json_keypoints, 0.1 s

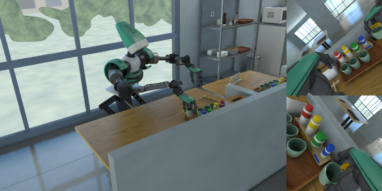R 674 -174 102, 8 0 -100, 99 8 8, 45, tips 15 14 124, 23 74 126, 6 74 125, -10 42 56, -22 42 51. L 605 130 197, 28 -13 -95, -85 44 -31, 69, tips 15 -4 124, 24 -89 125, 7 -89 125, -10 -40 66, -21 -39 59. Base. Camera 1279 -1688 913, -50 77 -39, 85 52 -6
{"right": {"points": [664.5, -175.0, 221.6, 641.9, -177.0, 99.3, 706.6, -171.9, 104.6], "thumb": [14.6, 13.8, 124.4], "index": [23.5, 74.2, 125.7], "middle": [6.3, 73.6, 124.9], "ring": [-9.8, 41.9, 55.9], "little": [-21.8, 41.9, 50.9]}, "left": {"points": [571.6, 145.7, 311.6, 567.2, 149.6, 183.7, 642.8, 110.6, 211.2], "thumb": [15.0, -4.3, 124.2], "index": [24.0, -88.8, 125.3], "middle": [6.9, -88.7, 124.9], "ring": [-10.2, -40.0, 65.9], "little": [-21.2, -39.3, 59.4]}, "base": [0.0, 0.0, 0.000]}

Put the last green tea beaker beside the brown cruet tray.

{"right": {"points": [668.6, -128.3, 202.1, 653.6, -129.5, 80.4, 703.6, -125.6, 84.6], "thumb": [15.2, 29.7, 122.5], "index": [22.5, 65.8, 124.4], "middle": [6.2, 66.2, 123.0], "ring": [-10.6, 43.4, 55.4], "little": [-21.5, 41.9, 50.7]}, "left": {"points": [571.5, 145.9, 311.1, 567.2, 149.6, 183.2, 642.6, 110.7, 210.6], "thumb": [15.1, -4.4, 124.2], "index": [24.0, -88.8, 125.2], "middle": [6.8, -88.9, 124.9], "ring": [-10.3, -40.0, 66.0], "little": [-21.6, -39.4, 59.2]}, "base": [0.0, 0.1, 0.001]}
